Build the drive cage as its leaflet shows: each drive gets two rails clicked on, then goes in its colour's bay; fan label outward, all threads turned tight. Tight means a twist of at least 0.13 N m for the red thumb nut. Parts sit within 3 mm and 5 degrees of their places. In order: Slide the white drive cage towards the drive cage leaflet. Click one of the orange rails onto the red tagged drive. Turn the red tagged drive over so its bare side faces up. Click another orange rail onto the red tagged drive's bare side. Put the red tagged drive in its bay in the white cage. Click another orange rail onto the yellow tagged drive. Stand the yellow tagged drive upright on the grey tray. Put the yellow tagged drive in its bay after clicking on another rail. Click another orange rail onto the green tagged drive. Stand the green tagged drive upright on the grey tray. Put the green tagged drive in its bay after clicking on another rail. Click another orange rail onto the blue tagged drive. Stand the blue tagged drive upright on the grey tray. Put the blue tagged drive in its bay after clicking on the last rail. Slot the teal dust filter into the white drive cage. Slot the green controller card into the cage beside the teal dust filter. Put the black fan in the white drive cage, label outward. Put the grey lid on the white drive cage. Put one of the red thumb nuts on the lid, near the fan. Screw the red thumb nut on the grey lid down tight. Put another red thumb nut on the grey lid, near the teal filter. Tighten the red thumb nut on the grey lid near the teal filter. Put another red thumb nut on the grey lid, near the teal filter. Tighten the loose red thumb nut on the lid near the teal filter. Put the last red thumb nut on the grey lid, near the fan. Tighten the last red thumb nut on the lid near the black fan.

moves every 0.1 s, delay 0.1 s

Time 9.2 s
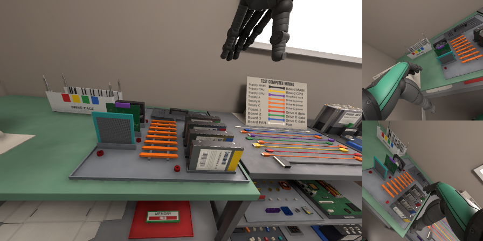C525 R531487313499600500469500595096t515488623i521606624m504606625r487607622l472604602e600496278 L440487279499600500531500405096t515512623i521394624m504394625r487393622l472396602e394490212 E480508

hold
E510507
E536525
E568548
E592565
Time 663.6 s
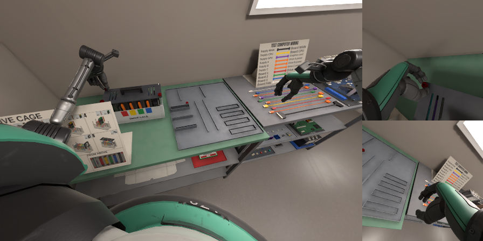C549 R611579356500600500503500600028t515525624i524568625m507568625r490540566l479539560e609561254 L400593394501600501586499449016t515469625i524438626m507438625r490460566l479461560e409567299 E517549

L501501500499462501500i500506500m500505500
L502500499499487501500i500506500m499500500
L501500499499517501500i500506499m500500499
L501500499498541500500t501494499i499502499m500505498l500500499
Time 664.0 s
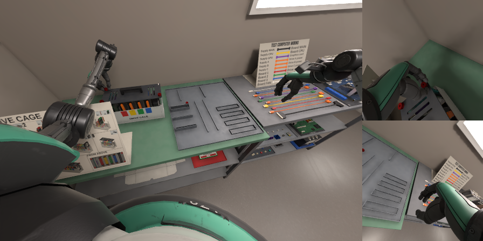C549 R611579356500600500503500600028t515525624i524568625m507568625r490540566l479539560e609561254 L400593394500600501600500501012t515469625i524444626m507440626r490460566l479461560e421562309 E517549

L501499498498554500500t501489497i498503498m500507498r500499498l500500498e459513463
L502499498499557500500t500485495i498505497m499508497r500500497l500500497
L502499499500558500500i498507497
L502498499500558499500t498488496r500500497l501499497
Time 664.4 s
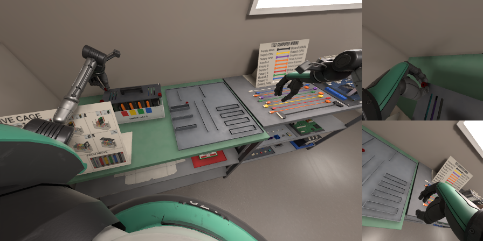C549 R611579356500600500503500600028t515525624i524568625m507568625r490540566l479539560e609561254 L400593394500600499576500435009t517466624i524444626m506440626r490459564l479461558e406568296 E517549

L501498499500557499500m500508497r500500497
L500498500500557499500l501499498
L500498500500556499500i499505498r500500497l500500498
L499498500500554499500
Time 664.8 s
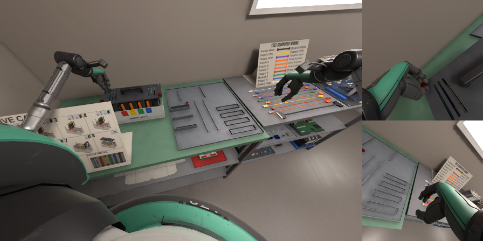C549 R611579356500600500503500600028t515525624i524568625m507568625r490540566l479539560e609561254 L401593393500600499511499401008t516466624i523446625m506440626r490460561l479460555e396564288 E517549

L499498501500550499500i499504499r500499497l500500498
L499499501500545499500
L499499501500540499500t497487496l500499498
L500499501500526499500m500506497r499499498
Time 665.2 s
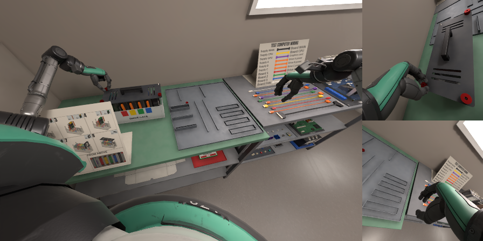C549 R611579356500600500503500600028t515525624i524568625m507568625r490540566l479539560e609561254 L400593393499600499437499422008t517467624i524446625m506442626r491459558l479460553e400557298 E517549

L500499501
Lt495486495r499499499l500499499
hold
L500500500
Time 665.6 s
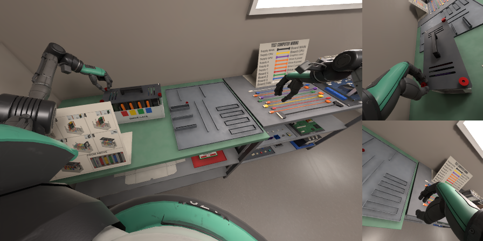C549 R611579356500600500503500600028t515525624i524568625m507568625r490540566l479539560e609561254 L401593393500600500417500445008t517467624i524446625m506442625r490458556l478459551e404551305 E517549

hold
hold
hold
L500499502500499500500t496488496i499503498r500499500
Lt498495499i500501500m500503499
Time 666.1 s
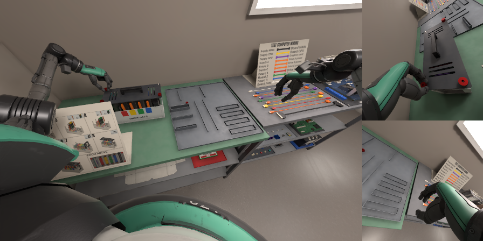C549 R611579356500600500503500600028t515525624i524568625m507568625r490540566l479539560e609561254 L401593393500600500417500445008t516466624i524446625m506441626r490458556l478458551e404552305 E517549

Lt500501500i500499500m500499500r500501500
L500499502500497499500r500501500
L500498502500483500500t500501500i500498500m500498500
L500497502500468500500t499501500i500498500m500497500
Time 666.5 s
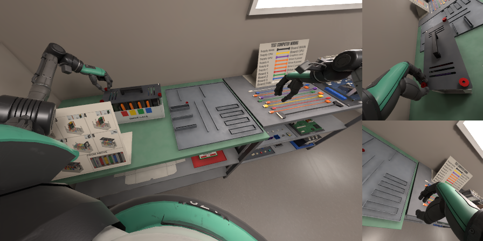C549 R611579356500600500503500600028t515525624i524568625m507568626r490540566l479539560e609561254 L401593394500600500418500443012t516469625i524445625m506440626r490458556l478458551e404552304 E517549

L501497500501459500500t499502499i500496500m500496500
L501497500501452499500t499505499i500489500m500495500r500501502l500502504
L502498500501448499500r500501506l500501503
L502499500501446499500t499502500i500494500r500501505l501502506e498510488
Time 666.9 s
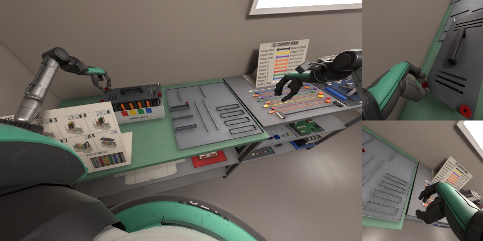C549 R611579356500600500503500600028t515525624i524568625m507568625r490540566l479539560e609561254 L400592394500600499464499407019t516472624i524440625m506436626r490459556l478458551e396560291 E517549

L501500500500446500500t500499500l500500503
L500501501500444500500r500500502l500500503
L499501501500443500500t500496500i500504500m500504500r500500505l501501503
L500500501500442500500t500496500i500505500m500506500l501501503
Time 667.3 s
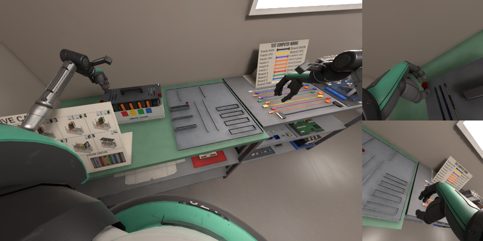C549 R611579356500600500503500600028t515525624i524568625m507568625r490540566l479539560e609561254 L400593394501600500544499410025t515473624i524433625m506434626r490460562l478460557e398564290 E517549

L500500501500442500500t500496500i500505500r500500503
L500501501500442500500t500496501i500506500m500506500
L501501500499448501500t500497500i500506500m500506500
L502500499498469501500t500501500i500506500m500506500
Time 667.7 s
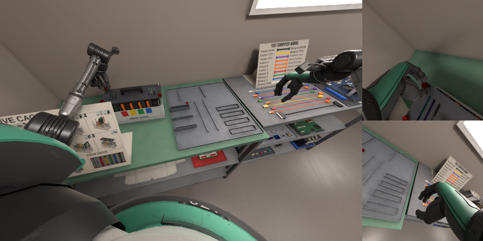C549 R611579356500600500503500600028t515525624i524568625m507568625r490540566l479539560e609561254 L400593394502600501597499475015t515470624i524439626m506440626r490460566l479461560e414565304 E517549

L502500499498496501500i500506500m500501499
L501500499499525500500i500506500
L502500499499546500500t500496499i499502499m500505498
L502499498499555500500t500491498i499503498m500508498r500500498l500500499e456509462
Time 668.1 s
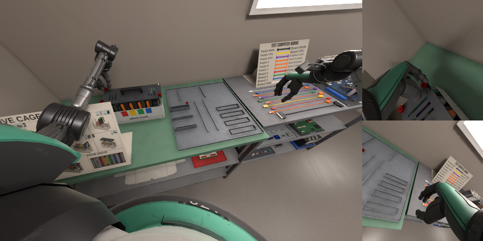C549 R611579356500600500503500600028t515525624i524568625m507568625r490540566l479539560e609561254 L400593394500600500600500493013t515470625i524445626m506440627r490460566l479461560e416564306 E517549

L503499499499557500500t501486497i498505497m500509497r500500497l500500497
L503499499499558500500t500486496i498507497m500509496l501500497
L503498499499558499500t500488496r500500497
L502498499499556499500m499510495r500500497l501499498
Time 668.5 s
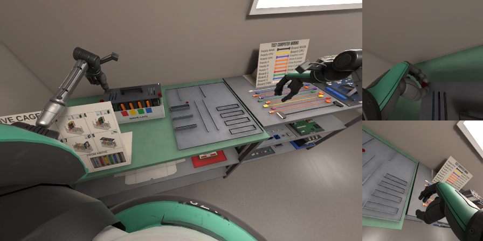C549 R611579356500600500503500600028t515525624i524568625m507568625r490540566l479539560e609561254 L400593394499600500563500423009t516468624i524445626m506442627r490460564l478461558e400565291 E517549

L502498499500554499500l501500498
L501498499500554499500r500500497l500500498
L500498499499553499500l500500498
L500499500500549498500
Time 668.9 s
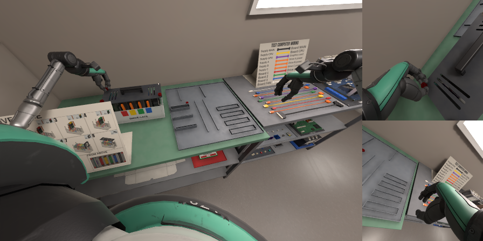C549 R611579356500600500503500600028t515525624i524568625m507568625r490540566l479539560e609561254 L400593393499600499475499403009t516468624i524446625m506442626r490460561l479460555e395560289 E517549

L499499500500544498500t499488497i499505498r500499497l500499498
L499499500500537499500
L500499500500522500500
Lt497487496m500508497r500499499l500499499
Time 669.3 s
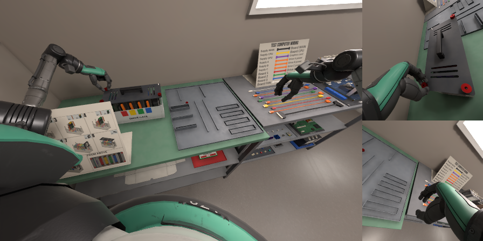C549 R611579356500600500503500600028t515525624i524568625m507568625r490540566l479539560e609561254 L400593394500600500420500440009t517469624i524445625m506443625r490459557l479459552e402552303 E517549

L500499500499501500500
hold
Lt497487496r499499499
Lt498491497i499503499m500506497r500499499
